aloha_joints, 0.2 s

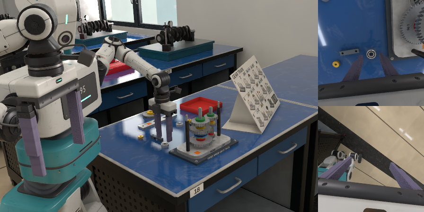R joints -3 122 33 101 -52 108 -153, 333 -384 398, 0 0 -100, 0 -100 0, 128. L joints 64 108 -86 130 -98 69 86, 244 445 45, 0 0 -100, 88 -47 0, 54. Torso joints 355. Base. Camera 769 -944 731, -34 88 -34, 94 34 -6
[1.122, 1.882, -1.508, 2.276, -1.708, 1.208, 1.508, 0.42, -0.052, 2.122, 0.573, 1.756, -0.899, 1.890, -2.663, 1.00, 0.355, 0.000, 0.000, 0.000]

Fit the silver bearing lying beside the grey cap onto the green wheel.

[1.120, 1.881, -1.511, 2.275, -1.711, 1.203, 1.509, 0.42, -0.052, 2.123, 0.573, 1.755, -0.899, 1.890, -2.664, 1.00, 0.355, 0.000, 0.000, 0.000]
